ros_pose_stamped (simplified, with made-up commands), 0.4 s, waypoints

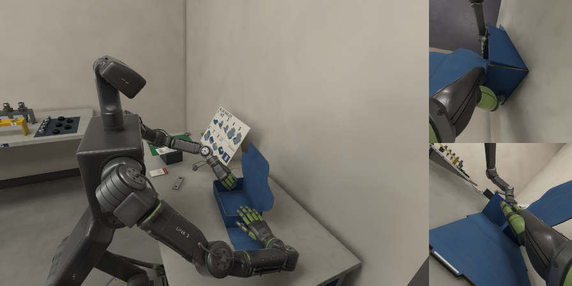R 483 -135 799, -6 63 -77, -19 75 63, 29, tips 56 104 74, 26 143 97, 4 153 101, -18 145 97, -39 123 85. L 511 143 829, 58 -19 -79, 8 98 -18, 4, tips 11 -40 121, 21 -58 125, 4 -60 125, -12 -63 121, -28 -65 110. Base. Camera 96 -727 1569, 30 84 -45, 95 -31 5
right_pose: {position: {x: 0.4830, y: -0.1351, z: 0.7995}, orientation: {x: -0.097, y: 0.936, z: 0.338, w: 0.006}}
right_gripper: {position: 0.0292}
right_thumb: {thumb_x: 0.0558, thumb_y: 0.1039, thumb_z: 0.0744}
right_index: {index_x: 0.0263, index_y: 0.1429, index_z: 0.0972}
right_middle: {middle_x: 0.0044, middle_y: 0.1532, middle_z: 0.1014}
right_ring: {ring_x: -0.0178, ring_y: 0.1449, ring_z: 0.0974}
right_little: {little_x: -0.0391, little_y: 0.1229, little_z: 0.0853}
left_pose: {position: {x: 0.5106, y: 0.1429, z: 0.8289}, orientation: {x: 0.011, y: 0.947, z: -0.096, w: 0.306}}
left_gripper: {position: 0.0036}
left_thumb: {thumb_x: 0.0115, thumb_y: -0.0403, thumb_z: 0.1209}
left_index: {index_x: 0.0206, index_y: -0.0577, index_z: 0.1251}
left_middle: {middle_x: 0.0035, middle_y: -0.0600, middle_z: 0.1252}
left_ring: {ring_x: -0.0121, ring_y: -0.0630, ring_z: 0.1214}
left_little: {little_x: -0.0285, little_y: -0.0654, little_z: 0.1097}
base: {forward: 0.0000, left: 0.0000, turn_left: 0.000}

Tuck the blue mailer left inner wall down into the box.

right_pose: {position: {x: 0.4812, y: -0.1352, z: 0.7895}, orientation: {x: -0.096, y: 0.940, z: 0.326, w: -0.002}}
right_gripper: {position: 0.0272}
right_thumb: {thumb_x: 0.0559, thumb_y: 0.1037, thumb_z: 0.0746}
right_index: {index_x: 0.0303, index_y: 0.1399, index_z: 0.1002}
right_ring: {ring_x: -0.0178, ring_y: 0.1447, ring_z: 0.0977}
right_little: {little_x: -0.0402, little_y: 0.1194, little_z: 0.0898}
left_pose: {position: {x: 0.5109, y: 0.1458, z: 0.8107}, orientation: {x: 0.021, y: 0.952, z: -0.064, w: 0.297}}
left_gripper: {position: 0.0000}
left_thumb: {thumb_x: 0.0164, thumb_y: -0.0476, thumb_z: 0.1195}
left_index: {index_x: 0.0208, index_y: -0.0492, index_z: 0.1224}
left_middle: {middle_x: 0.0039, middle_y: -0.0546, middle_z: 0.1234}
left_ring: {ring_x: -0.0119, ring_y: -0.0611, ring_z: 0.1210}
left_little: {little_x: -0.0269, little_y: -0.0627, little_z: 0.1093}
base: {forward: 0.0001, left: 0.0000, turn_left: 0.000}
